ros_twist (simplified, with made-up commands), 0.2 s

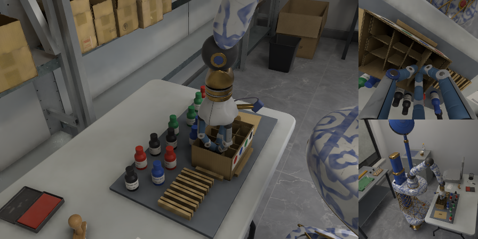R 429 90 641, 0 -4 -100, -21 98 -4, 1, tips 0 -9 147, 6 5 146, -6 5 146. Base. Camera 90 579 1147, 56 -59 -59, -73 -68 -3

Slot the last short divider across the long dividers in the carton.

twist: {linear: {x: 0.000, y: 0.000, z: 0.000}, angular: {x: 0.00, y: 0.00, z: 0.00}}
gripper: {position: 0.002}
thumb: {thumb_x: 0.000, thumb_y: -0.019, thumb_z: 0.005}
index: {index_x: 0.013, index_y: 0.006, index_z: 0.006}
middle: {middle_x: -0.013, middle_y: 0.008, middle_z: 0.006}
cmd_vel: {linear: {x: 0.000, y: 0.000}, angular: {z: 0.00}}
